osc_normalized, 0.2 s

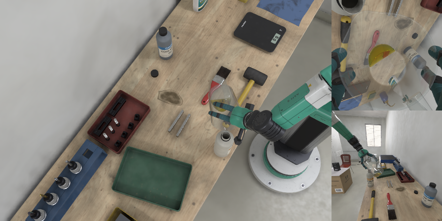R 382 -362 283, -21 -57 -80, 35 -80 48, 110, tips 19 -62 147, 18 65 147, -18 59 147, -18 -56 147. Camera 841 -238 1409, -29 -27 -92, -55 83 -7

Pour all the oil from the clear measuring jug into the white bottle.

[0.038, 0.030, -0.015, -0.103, 0.132, 0.000, -0.51, 0.000, 0.000, 0.000, 0.000, 0.000, 0.000, 0.000, 0.000, 0.000, 0.000, 0.000, 0.000]
